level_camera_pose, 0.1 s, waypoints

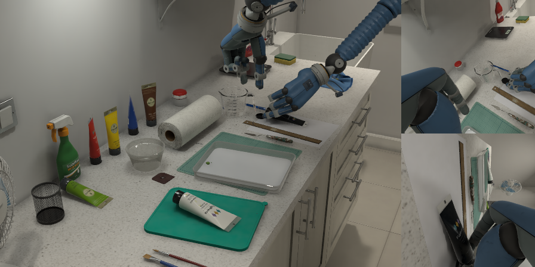R 254 905 1953, -74 57 34, -43 -1 -91, 17, tips 26 45 198, 28 105 200, 11 72 101, -19 69 90. L 150 656 1670, 15 98 -9, 51 -15 -85, 38, tips 26 -31 198, 27 -119 200, 11 -70 120, -19 -65 107. Camera 938, -1 45 89, 100 2 0
R564726738426557534457499409017t500500500i500500500m500500500r500500500 L538664668515598491551485415038t500500500i500500500m500500500r500500500

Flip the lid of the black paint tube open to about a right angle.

R564726738426557534457499410002t502512497i501488497r500499501 L538664668515598491551485415037m500500499r500500499
